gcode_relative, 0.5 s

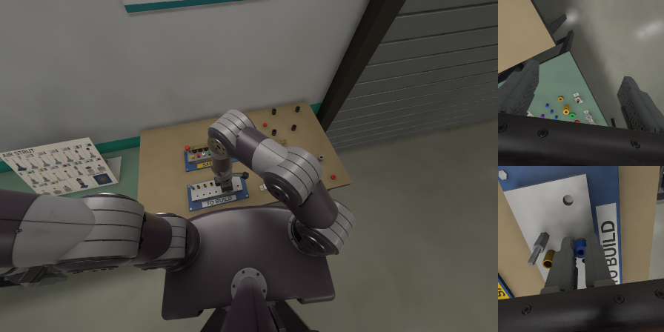R 320 69 62, 0 0 -100, -99 -14 0, 15. L 56 484 309, 0 -1 -100, -89 45 -1, 94. Base. Camera 4 -2 874, 46 -5 -89, -9 -100 0

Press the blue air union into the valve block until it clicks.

T1 G91 G1 X-1.0 Y-0.1 Z-13.3 A0.0 B0.0 C0.0 S0.3
T2 G91 G1 X-1.7 Y-0.5 Z0.3
